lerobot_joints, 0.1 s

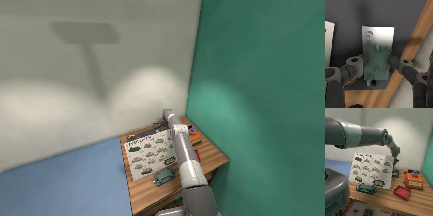R joints 4 80 6 35 -8 58 -56, 897 24 41, 28 18 -94, 79 52 33, 31, tips 0 -29 175, 30 104 173, 0 26 178, -30 104 172. Torso joints 820. Base. Camera 27 143 909, 82 -13 -56, -15 -99 0
{"j1.pos": 3.6, "j2.pos": 80.4, "j3.pos": 5.5, "j4.pos": 34.6, "j5.pos": -8.0, "j6.pos": 58.1, "j7.pos": -56.2, "grip.pos": 21, "thumb_x.pos": 0.0, "thumb_y.pos": -28.7, "thumb_z.pos": 175.2, "index_x.pos": 30.3, "index_y.pos": 103.9, "index_z.pos": 172.9, "middle_x.pos": 0.0, "middle_y.pos": 25.9, "middle_z.pos": 177.6, "ring_x.pos": -30.3, "ring_y.pos": 104.3, "ring_z.pos": 171.9, "t1.pos": 820.3, "forward.pos": 0.0, "left.pos": 0.0, "turn_left.pos": 0.0}

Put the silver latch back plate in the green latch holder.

{"j1.pos": 3.8, "j2.pos": 79.3, "j3.pos": 5.7, "j4.pos": 36.2, "j5.pos": -7.8, "j6.pos": 57.5, "j7.pos": -56.1, "grip.pos": 11, "thumb_x.pos": 0.0, "thumb_y.pos": -18.2, "thumb_z.pos": 172.3, "index_x.pos": 30.3, "index_y.pos": 108.1, "index_z.pos": 170.5, "middle_x.pos": 0.0, "middle_y.pos": 9.2, "middle_z.pos": 172.4, "ring_x.pos": -30.3, "ring_y.pos": 99.1, "ring_z.pos": 175.0, "t1.pos": 820.2, "forward.pos": 0.0, "left.pos": 0.0, "turn_left.pos": 0.0}
